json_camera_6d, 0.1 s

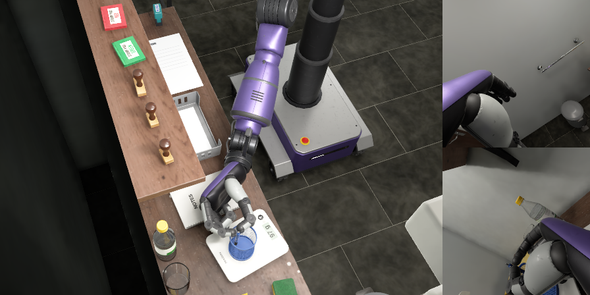R 49 253 1461, 39 76 -53, -92 38 -13, 0, tips 28 67 195, 32 97 199, 11 79 109, -18 75 98, -39 74 90. L 732 -290 1203, -3 53 85, -36 -80 49, 168, tips 26 19 216, 37 -182 218, 7 -183 219, -22 -184 213, -49 -181 180. Camera 1506, 3 -53 -85
{"right": {"position": [0.049, 0.253, 1.461], "rotation": [-0.100, -0.533, -0.840, -0.917, 0.378, -0.131], "gripper": 0.000, "thumb": [0.028, 0.067, 0.195], "index": [0.032, 0.097, 0.199], "middle": [0.011, 0.079, 0.109], "ring": [-0.018, 0.075, 0.098], "little": [-0.039, 0.074, 0.090]}, "left": {"position": [0.732, -0.290, 1.203], "rotation": [-0.931, 0.291, -0.219, -0.363, -0.795, 0.486], "gripper": 0.168, "thumb": [0.026, 0.019, 0.216], "index": [0.037, -0.182, 0.218], "middle": [0.007, -0.183, 0.219], "ring": [-0.022, -0.184, 0.213], "little": [-0.049, -0.181, 0.180]}}

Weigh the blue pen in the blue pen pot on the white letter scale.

{"right": {"position": [0.049, 0.253, 1.461], "rotation": [-0.100, -0.535, -0.839, -0.917, 0.378, -0.131], "gripper": 0.004, "thumb": [0.028, 0.059, 0.195], "index": [0.030, 0.106, 0.199], "middle": [0.011, 0.078, 0.114], "ring": [-0.018, 0.074, 0.101], "little": [-0.038, 0.073, 0.092]}, "left": {"position": [0.732, -0.289, 1.203], "rotation": [-0.931, 0.290, -0.219, -0.363, -0.795, 0.486], "gripper": 0.168, "thumb": [0.026, 0.019, 0.216], "index": [0.037, -0.182, 0.218], "middle": [0.007, -0.183, 0.219], "ring": [-0.022, -0.184, 0.213], "little": [-0.049, -0.181, 0.180]}}
